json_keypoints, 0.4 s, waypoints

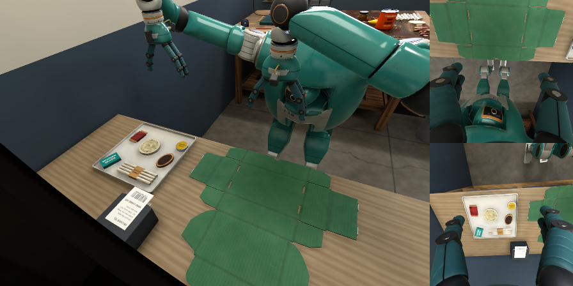R 336 -452 295, 0 0 -100, 0 100 0, 126, tips 0 -75 146, 12 74 147, -12 74 147. L 368 -55 246, 0 0 -100, 0 -100 0, 126, tips 0 75 145, 12 -74 147, -12 -74 147. Base. Camera 869 47 576, -63 -39 -67, -46 88 -8
{"right": {"points": [336.2, -452.2, 415.0, 336.2, -525.2, 295.0, 336.3, -379.1, 295.0], "thumb": [0.0, -74.9, 145.6], "index": [11.5, 73.6, 146.7], "middle": [-11.5, 73.6, 146.7]}, "left": {"points": [367.6, -55.3, 365.9, 367.6, -128.2, 245.8, 367.6, 17.9, 246.0], "thumb": [0.0, 75.1, 145.4], "index": [11.5, -74.1, 146.5], "middle": [-11.5, -74.1, 146.5]}, "base": [0.0, 0.0, 0.000]}

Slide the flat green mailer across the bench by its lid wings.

{"right": {"points": [336.4, -453.9, 412.2, 337.4, -525.5, 291.3, 334.5, -379.4, 293.1]}, "left": {"points": [367.5, -55.4, 365.9, 367.6, -128.4, 245.8, 367.5, 17.7, 245.9]}}
